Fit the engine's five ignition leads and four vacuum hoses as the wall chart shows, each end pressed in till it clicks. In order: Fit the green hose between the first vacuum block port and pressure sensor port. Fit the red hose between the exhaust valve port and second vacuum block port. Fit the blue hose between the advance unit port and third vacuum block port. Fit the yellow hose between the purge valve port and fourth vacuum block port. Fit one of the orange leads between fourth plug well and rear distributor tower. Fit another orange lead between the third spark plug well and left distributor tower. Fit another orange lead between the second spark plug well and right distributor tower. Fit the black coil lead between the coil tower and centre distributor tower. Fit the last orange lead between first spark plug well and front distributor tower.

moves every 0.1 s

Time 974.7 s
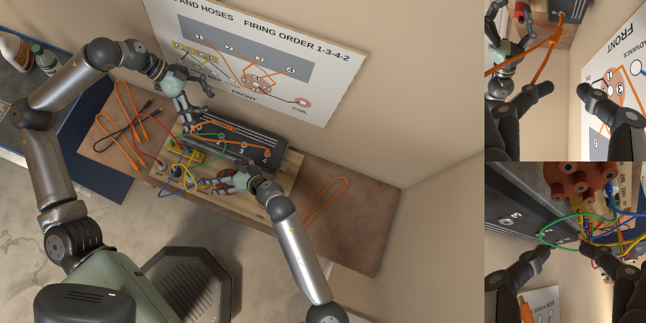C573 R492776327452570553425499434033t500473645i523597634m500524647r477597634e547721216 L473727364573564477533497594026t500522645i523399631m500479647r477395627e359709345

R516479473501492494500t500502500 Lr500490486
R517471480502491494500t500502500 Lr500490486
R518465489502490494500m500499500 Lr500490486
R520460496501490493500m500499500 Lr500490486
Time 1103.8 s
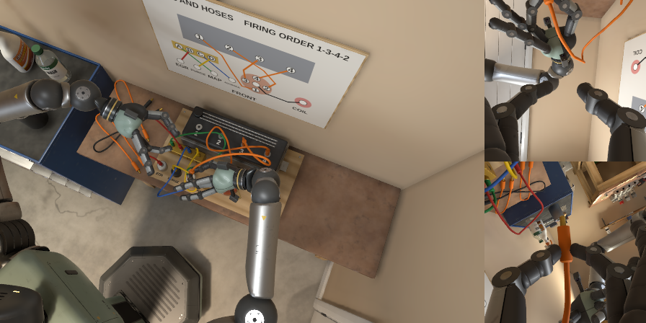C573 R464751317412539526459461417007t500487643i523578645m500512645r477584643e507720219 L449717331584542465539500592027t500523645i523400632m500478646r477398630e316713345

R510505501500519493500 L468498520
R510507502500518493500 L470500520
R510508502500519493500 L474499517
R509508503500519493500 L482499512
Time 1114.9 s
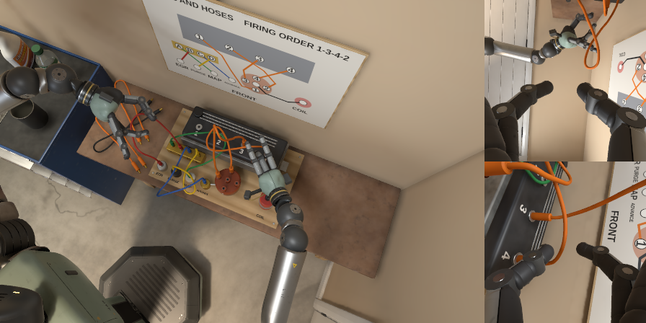C573 R513769334464535587484406531025t500478645i523601631m500521646r477603629e512748199 L434717341584542465539501592027t500523645i523400632m500478646r477398630e305716341

R493506519
R491507520500501501500
R491506519
R492505516
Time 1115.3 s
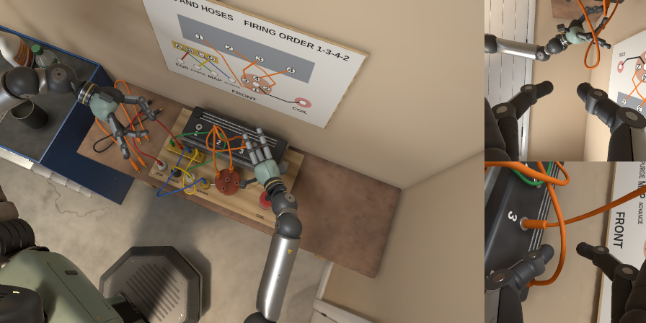C573 R509772343464534587487406532025t500478645i523601631m500521646r477603629e509750207 L434717341584542465539501592027t500523645i523400632m500478646r477398630e305716341

R494504511
R496502506
R498496502
R500491499
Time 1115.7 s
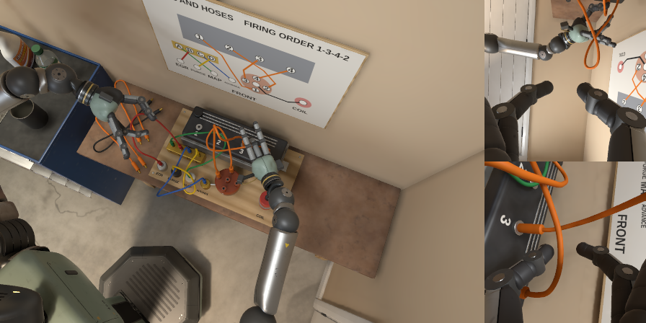C573 R508772346465534587487406532025t500478645i523601631m500521646r477603629e508750211 L434717341584542465539501592027t500523645i523400632m500478646r477398630e305716341

R500486497
R499482496
R498477495
R496475495
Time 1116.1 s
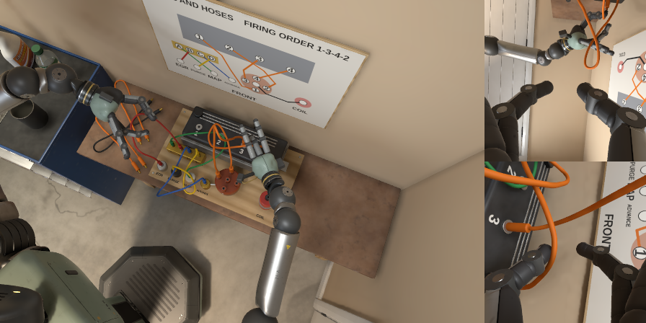C573 R508765345465534587487406532027t500476645i523601631m500521646r477603629e509748210 L434717342584542465539501592027t500523645i523400632m500478646r477398630e305716341

R495474494t500501500
R494476494
R494478494e503489498
R495484494t500504499
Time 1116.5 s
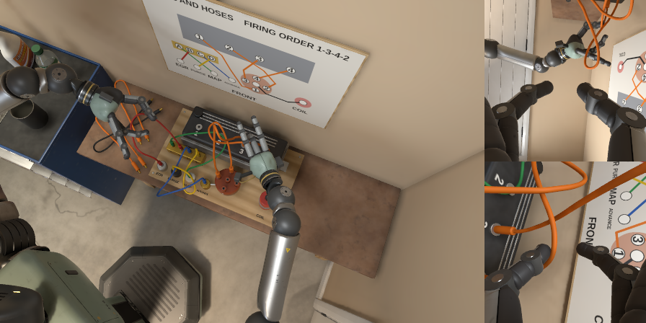C573 R506756343465535587487406532029t500474646i523601631m500521646r477603629e510744209 L434717341584542465539501592027t500523645i523400632m500478646r477398630e305716341

R497491496t500505499
Rt500506499
hold
Rt500506498
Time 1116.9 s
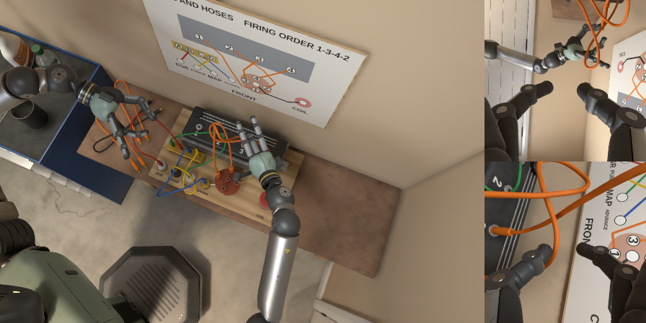C573 R505755343465534587487406532027t500476646i523601631m500521646r477603629e510743208 L434717341584542465539501592027t500523645i523400632m500478646r477398630e305716341

Rt500506498
R499500497
R499502496
R499504495t500505499
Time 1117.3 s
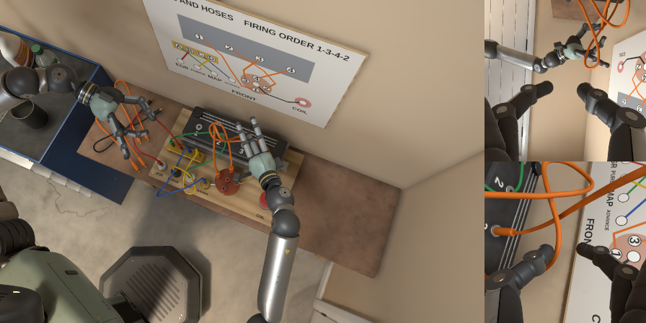C573 R505756343465534587487406532025t500478645i523601631m500521646r477603629e510744208 L434717341584542465539501592027t500523645i523400632m500478646r477398630e305716341

R499507495
R499509495
R500511495
R500512496t500498500
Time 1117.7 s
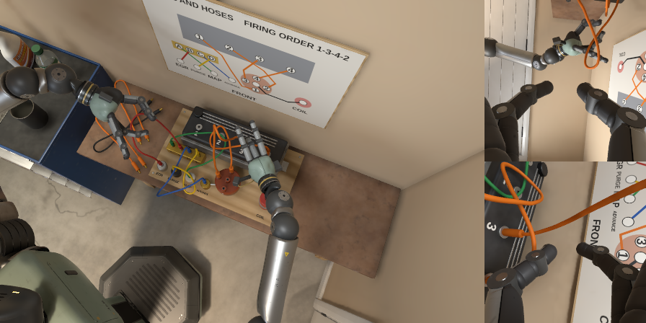C573 R505760341465534587487406532022t500481644i523601631m500521646r477603629e510746206 L434717341584542465539501592027t500523645i523400632m500478646r477398630e305716341

R500513496t500497501
R500511497t500496501
R501508498
R500504498
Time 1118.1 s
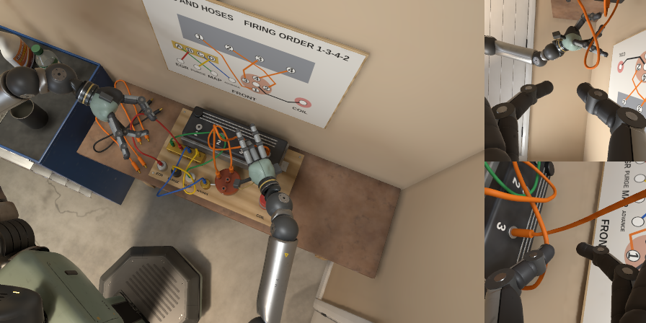C573 R505765341465534587487406532025t500478645i523601631m500521646r477603629e510748205 L434717341584542465539501592027t500523645i523400632m500478646r477398630e305716341

hold
hold
hold
R502502495
R505506492
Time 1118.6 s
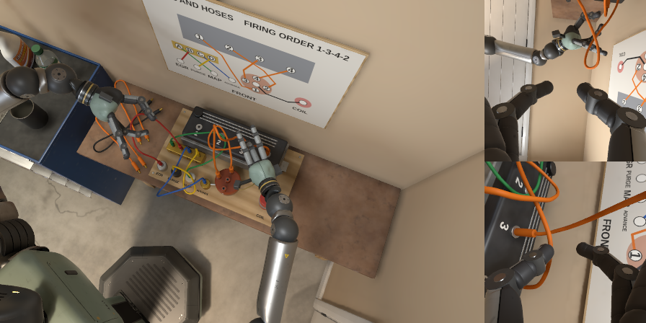C573 R506766340465535587487406532025t500478645i523601631m500521646r477603629e510749204 L434717341584542465539501592027t500523645i523400632m500478646r477398630e305716341

R508509492
R509511496
R509511503
R508510510
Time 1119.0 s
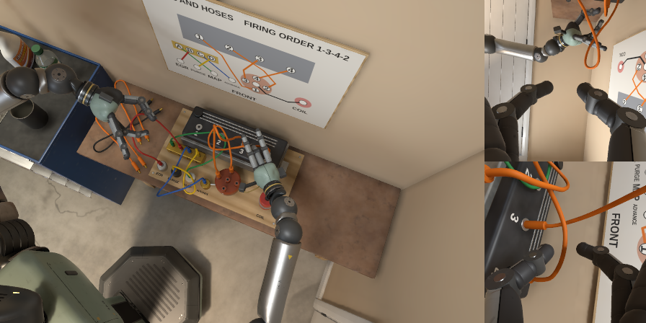C573 R510770340465534587487406532025t500478645i523601631m500521646r477603629e510750204 L434717341584542465539501592027t500523645i523400632m500478646r477398630e305716341

R505508514
R501506514
R498503512
R497502510
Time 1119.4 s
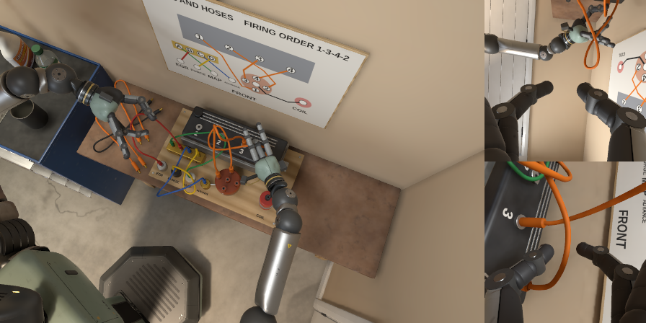C573 R510773346464534587487406532025t500478645i523601631m500521646r477603629e508750211 L434717342584542465539501592027t500523645i523400632m500478646r477398630e305716341

R498501505
hold
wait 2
Rt500504500i500502498m500497500
Rt500505500m500496500
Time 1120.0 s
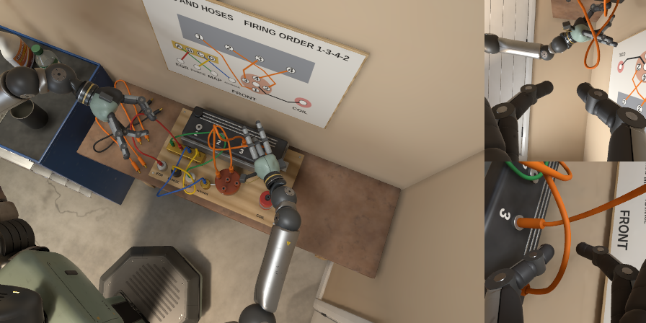C573 R510774347465534587487406532023t500479645i523600631m500519646r477603629e507750213 L434717341584542465539501592027t500523645i523400632m500478646r477398630e305716341

Rt500505500m500496500
Rt500505500m500496500
Rt500505500m500496500
Rt500505500m500496500
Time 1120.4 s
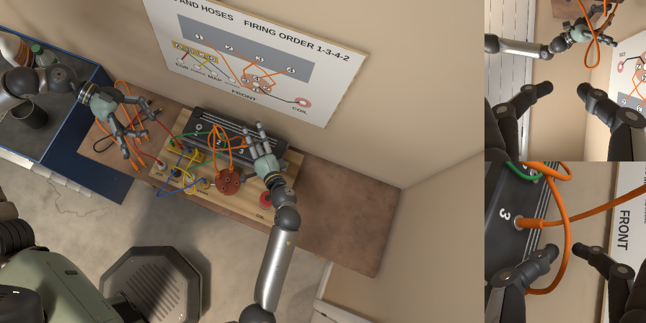C573 R510774347465534587487406532013t500484645i523600632m500515646r477603629e507750213 L434717341584542465539501592027t500523645i523400632m500478646r477398630e305716341

Rt500505500m500496500
Rt500505500m500496500
Rt500505500m500496500
Rt500505500m500496500
